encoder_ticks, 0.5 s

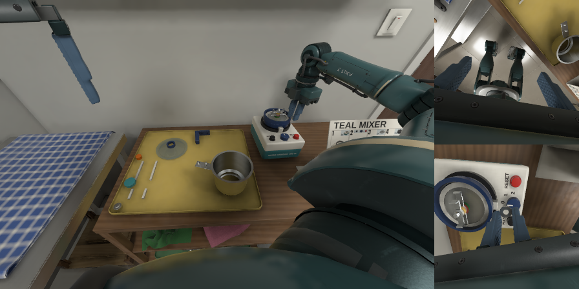R joints 56 90 -48 84 -91 98 -84, 363 -592 986, 0 -1 -100, -98 21 0, 18. L joints 141 19 -100 91 138 -97 71, 351 33 1225, 0 0 -100, 0 -100 0, 110. Torso joints 376. Base. Head -35 42. Camera 98 -48 1311, 61 -43 -67, -57 -82 0
2684,3072,1501,3004,1008,3158,1093,18,3653,2259,907,3082,3620,946,2855,110,376,0,0,2048,1651,2526

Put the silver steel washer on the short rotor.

2826,2852,1543,2736,808,3273,1137,9,3653,2259,908,3083,3620,946,2856,110,376,0,0,2048,1651,2526
